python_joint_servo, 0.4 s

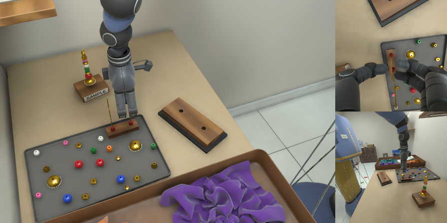R joints 109 30 -127 95 -62 14 58, 820 -208 107, 0 1 -100, -9 100 1, 15, tips 0 -19 159, 15 18 160, -15 18 160. Torso joints 705. Base. Camera 787 453 820, -9 -66 -75, -99 13 1
arm.servo_j([1.903, 0.531, -2.209, 1.665, -1.078, 0.238, 1.017])
arm.gripper.move(0.015)
arm.move_thumb(0.000, -0.019, 0.159)
arm.move_index(0.015, 0.018, 0.160)
arm.move_middle(-0.015, 0.018, 0.160)
torso.move(0.705)
base.move(0.000, 0.000, 0.000)

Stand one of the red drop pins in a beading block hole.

arm.servo_j([1.846, 0.548, -2.156, 1.654, -1.107, 0.191, 0.998])
arm.gripper.move(0.014)
arm.move_thumb(0.000, -0.019, 0.158)
torso.move(0.704)
